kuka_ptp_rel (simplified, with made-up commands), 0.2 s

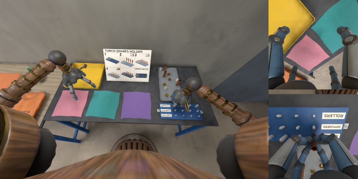R joints 86 59 -113 128 52 -93 2, 449 -330 68, 0 0 -100, 71 71 0, 16, tips 0 -17 178, 20 -1 177, 0 19 178, -16 -1 178. L joints 84 67 -95 119 67 -97 125, 527 442 168, 0 0 -100, 0 -100 0, 195, tips 0 110 179, 110 0 179, 0 -110 179, -110 0 179. Torso joints 469. Base. Camera 100 4 848, 52 2 -86, 3 -100 0

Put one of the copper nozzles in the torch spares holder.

R: PTP_REL {A1 -0.04, A2 0.14, A3 0.36, A4 0.37, A5 0.32, A6 -0.35, A7 0.16}
R: GRIP(0.8)
